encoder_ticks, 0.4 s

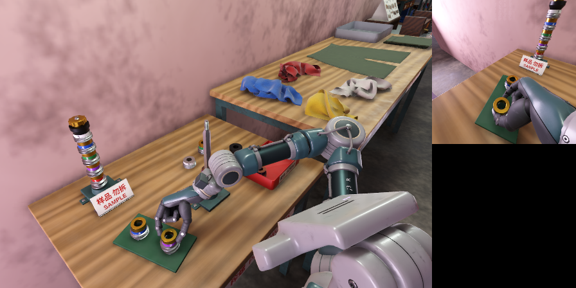R joints -41 115 51 127 105 -35 54, 445 -74 53, -14 55 -82, 97 26 0, 24, tips 16 20 124, 14 74 125, 7 45 63, -10 43 56, -22 42 51. Torso joints 339. Camera 96 197 619, 49 -66 -56, -81 -59 -1
1583,3361,2627,3496,3246,1645,2661,24,16,20,124,14,74,125,7,45,63,-10,43,56,-22,42,51,339

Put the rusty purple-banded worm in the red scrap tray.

1656,3355,2690,3453,3353,1536,2642,38,15,10,124,14,84,125,7,43,72,-10,41,60,-21,40,54,340
